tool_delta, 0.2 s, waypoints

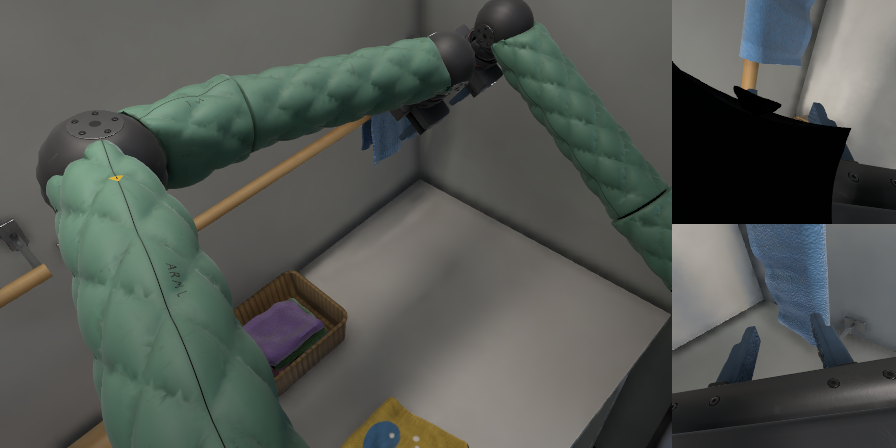R 151 589 955, -33 79 52, -54 -61 58, 54. L 48 590 859, -32 79 53, 54 61 -58, 56. Base. Camera 1037, -7 70 71, 100 10 0

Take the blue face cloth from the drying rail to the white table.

R480517508500500500500 L517484509500500500500 B500500500
